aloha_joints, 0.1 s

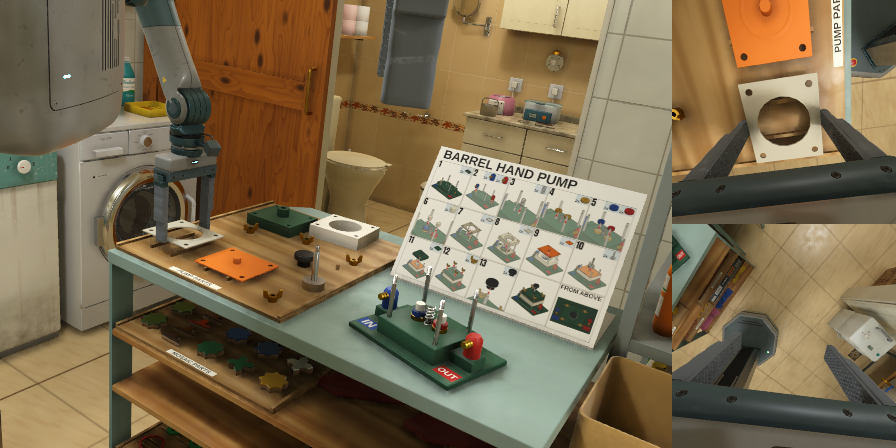R joints 125 58 -98 126 -63 97 -112, 435 -288 497, 0 0 -100, 0 -100 0, 128. L joints 62 112 -132 124 -135 31 2, 83 578 45, 0 0 -100, -53 -85 0, 109. Torso joints 904. Camera 411 -687 530, -1 95 -32, 99 5 11
[1.088, 1.955, -2.305, 2.170, -2.362, 0.546, 0.039, 0.85, 2.179, 1.016, -1.713, 2.192, -1.092, 1.691, -1.959, 1.00, 0.904]

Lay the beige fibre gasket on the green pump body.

[1.027, 1.980, -2.116, 2.284, -2.260, 0.676, 0.002, 0.81, 2.179, 1.015, -1.714, 2.190, -1.092, 1.691, -1.960, 1.00, 0.904]
